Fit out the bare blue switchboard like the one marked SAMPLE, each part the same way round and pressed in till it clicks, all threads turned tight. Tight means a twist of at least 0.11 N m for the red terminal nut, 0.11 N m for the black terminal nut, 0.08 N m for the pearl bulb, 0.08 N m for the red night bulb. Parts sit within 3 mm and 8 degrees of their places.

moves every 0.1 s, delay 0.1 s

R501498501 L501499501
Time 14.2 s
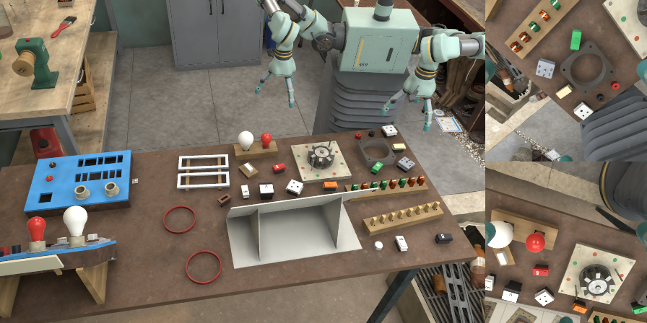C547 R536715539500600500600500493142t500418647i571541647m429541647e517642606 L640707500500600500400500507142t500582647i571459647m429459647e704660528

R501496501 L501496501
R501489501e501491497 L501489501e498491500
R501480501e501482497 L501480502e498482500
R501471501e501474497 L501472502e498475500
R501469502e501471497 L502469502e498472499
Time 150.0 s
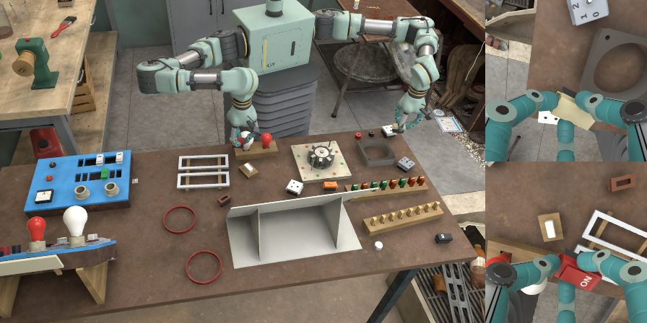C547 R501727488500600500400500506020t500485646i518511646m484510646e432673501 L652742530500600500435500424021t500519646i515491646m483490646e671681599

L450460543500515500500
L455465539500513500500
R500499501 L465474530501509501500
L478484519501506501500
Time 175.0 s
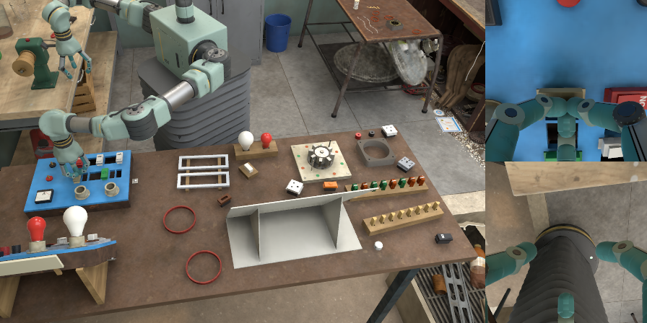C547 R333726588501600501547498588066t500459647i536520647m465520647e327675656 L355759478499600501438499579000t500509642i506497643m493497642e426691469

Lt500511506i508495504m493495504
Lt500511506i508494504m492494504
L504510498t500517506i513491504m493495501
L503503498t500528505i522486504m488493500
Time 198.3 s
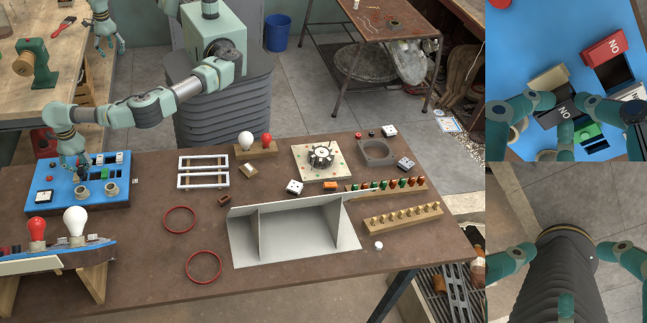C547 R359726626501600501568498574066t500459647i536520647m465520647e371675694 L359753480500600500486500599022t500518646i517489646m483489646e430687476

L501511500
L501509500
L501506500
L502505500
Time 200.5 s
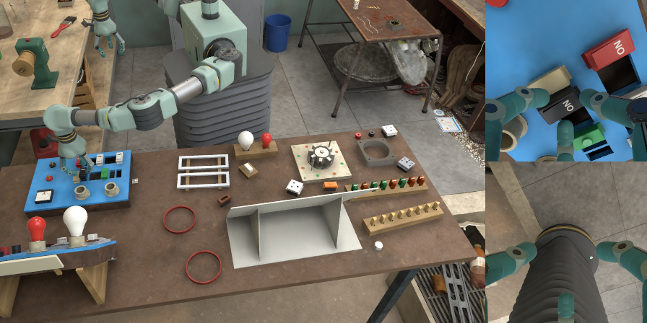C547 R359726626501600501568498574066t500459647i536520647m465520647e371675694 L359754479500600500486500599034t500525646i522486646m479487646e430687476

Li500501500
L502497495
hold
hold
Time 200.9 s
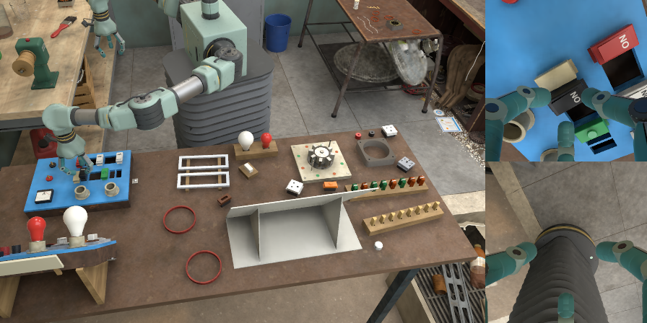C547 R359726626501600501568498574066t500459647i536520647m465520647e371675694 L360752477500600500486500599036t500526646i522487646m478487646e431686476

L502499500
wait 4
L502499501
hold
hold
L502499500
hold
hold
L503498500500492500500t500493500i493504500m506504500
L504498500500483500500t500499500i499501500m501501500
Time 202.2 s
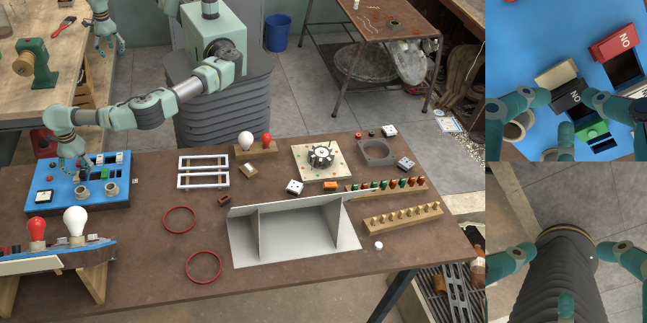C547 R359726626501600501568498574066t500459647i536520647m465520647e371675694 L360752477500600500485500599035t500526646i522487646m478487646e431686475

L505497501500472500500t500496499i494504498m506504498
L505497501500465500500t500496500i496502500m504502500
L505496501500464500500t500497501i497502501m503502501
L505497501500468500500t500497501i498501501m502501501
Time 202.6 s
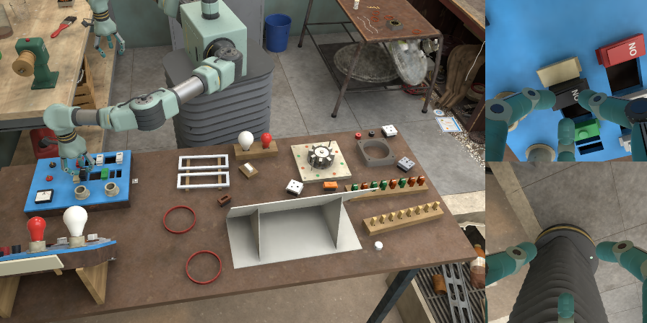C547 R359726626501600501568498574066t500459647i536520647m465520647e371675694 L361752477500600500458500591023t500520646i516491646m483490646e432687475

L504500500500478500500i499500500
L503503500t500495498i494503497m506503497
L502505500t500497500i498501500m502501500
L501505500t500497499i496502499m504502499
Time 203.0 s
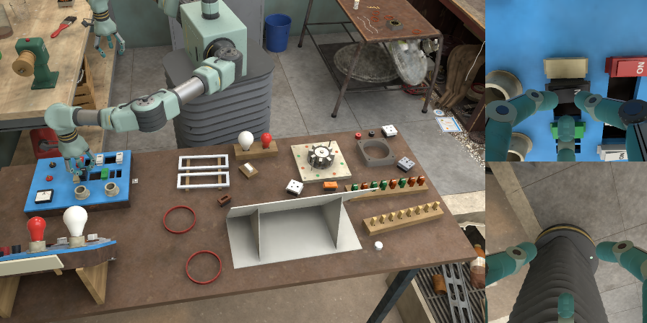C547 R359726626501600501568498574066t500459647i536520647m465520647e371675694 L362752477500600500438500579016t500517646i513492645m486492645e432687474

L502505501t500494498i493504497m507504497
L502505501t500499500i499501500m501500500
L502505501t500502501i504499502m498499502
L501505500t500504502i507497504
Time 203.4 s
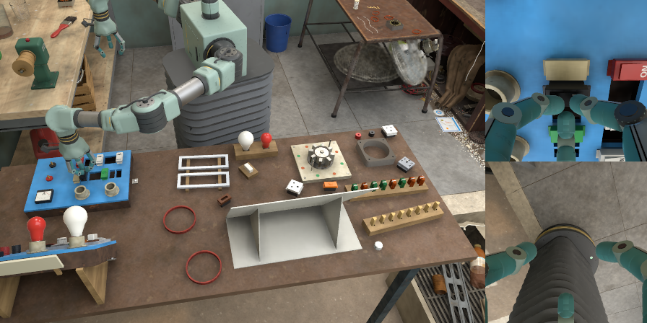C547 R359726626501600501568498574066t500459647i536520647m465520647e371675694 L362754477500600500438500578007t500512645i509495644m490494644e433688474

L501507500t500504502i507496504
L501508500t500504502i507496503
Li506496503
Lt500503502i507496503
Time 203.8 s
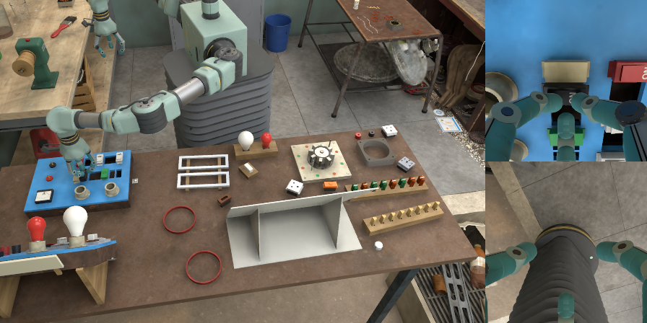C547 R359726626501600501568498574066t500459647i536520647m465520647e371675694 L362755477500600500438500578013t500515646i512493646m487493647e432689474

Li507496503
Lt500504502
Lt500504501i508496503
hold
hold
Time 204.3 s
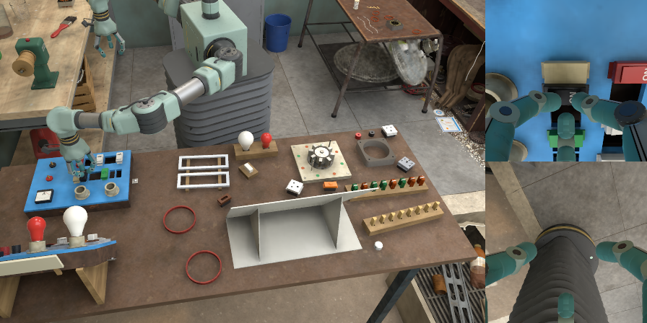C547 R359726626501600501568498574066t500459647i536520647m465520647e371675694 L361756477499600500438500578015t500516647i513493646m487493647e432689474

L503504499i508495504
L503506499
L503508499500500499500
L503511499
L503514499
L503516499
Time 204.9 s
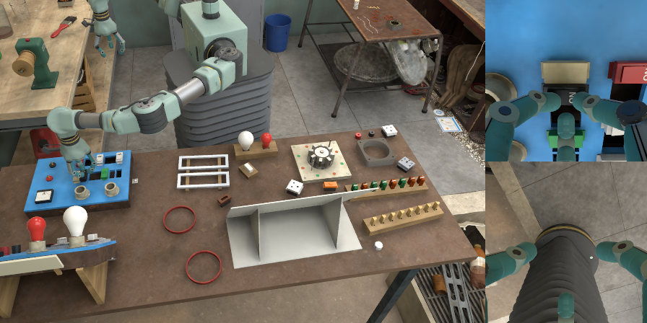C547 R359726626501600501568498574066t500459647i536520647m465520647e371675694 L362756477499600500438500578015t500516646i513492646m487493647e432690474

L503517499i509495505
L502515499
L503514499
Lt500501501i511493506
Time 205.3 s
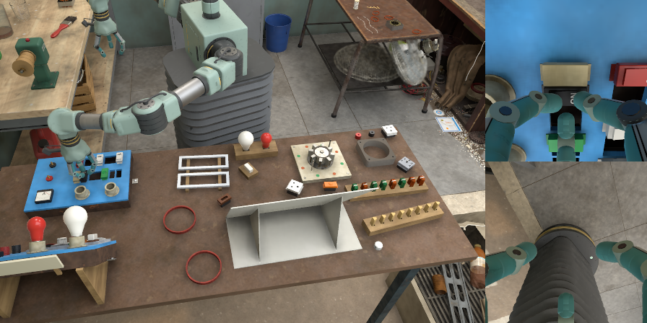C547 R359726626501600501568498574066t500459647i536520647m465520647e371675694 L361757477499600499438500578014t500517647i512493645m487493647e432690474

Li512493507
hold
Lt500501501i513493507
hold
L504513498t500505501i518490507m496497500
L503507498501502498500t500515500i527485506m488493500
L505498499501504498500t500527499i538479503m482489500
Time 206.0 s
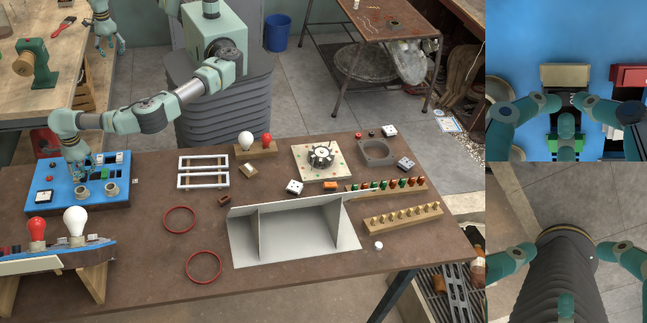C547 R359726626501600501568498574066t500459647i536520647m465520647e371675694 L361757477499600499438500578016t500517647i512493645m485491647e432690475

L513484501501507498500t500530498i546474501m481489500
L525471503501509499500t500515499i547474499
L542462509501510500500t500502500i516491498e534480476
L557459516501510500500t500495501i489506500
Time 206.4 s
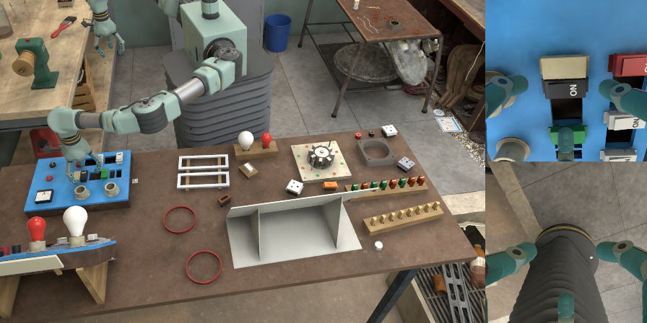C547 R359726626501600502568498574066t500459647i536520647m465520647e371675694 L365753478501600500443501582083t500546646i555469646m466480647e437686471

L567461519501510500500i481511501
L571463520501510499500i484509500
L572465520501510499500
L572466521501511499500i496502500
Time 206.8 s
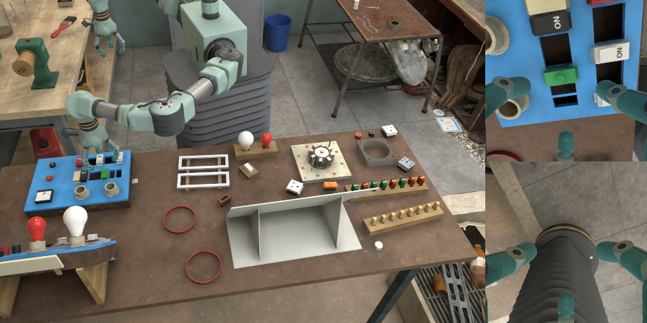C547 R359725626501600501568498574066t500459647i536520647m465520647e371675694 L385741483500600500453500588068t500541647i538478647m465479647e454680462

L573466521501511499500
L572466521501510499500
L566469519501509499500
L556474516501508499500
